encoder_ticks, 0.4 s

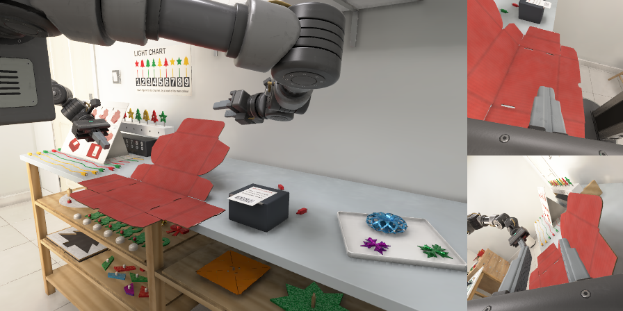R joints 74 54 -95 88 0 42 -78, 608 -200 1076, 21 97 -13, 83 -25 -50, 40. L joints 84 53 -117 100 -16 36 -129, 479 186 949, -9 -86 -50, -99 11 0, 0. Torso joints 785. Base. Camera -158 -707 1149, 83 51 -22, 52 -85 1
2894,2664,970,3053,2047,2522,1156,40,3009,2646,713,3186,1865,2456,585,0,785,0,0,2048

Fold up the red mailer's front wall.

2805,2752,971,3261,2114,2301,1124,0,3029,2522,684,3132,1806,2407,547,40,785,0,0,2048
